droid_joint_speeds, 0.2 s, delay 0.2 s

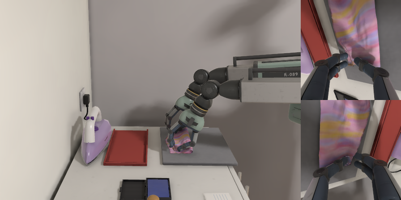R joints 44 82 77 12 -58 -35, 508 -553 38, 42 -16 -89, 87 -18 45, 14, tips 0 -16 146, 12 15 147, -12 15 147. L joints -49 84 254 -7 -58 7, 582 -401 38, 37 -27 -89, -63 63 -45, 14, tips 0 16 145, 12 -15 146, -12 -15 147. Torso joints 593. Camera 1174 554 539, -43 -86 -28, -89 45 1

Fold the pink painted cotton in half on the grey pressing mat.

[0.00, 0.02, 0.065, 0.00, -0.02, 0.01, 0.89, 0.000, 0.000, 0.000, 0.000, 0.000, 0.000, 0.000, 0.000, 0.000, 0.05, -0.01, 0.033, 0.01, 0.10, -0.04, 0.89, 0.000, 0.000, 0.000, 0.000, 0.000, 0.000, 0.000, 0.000, 0.000, 0.000]
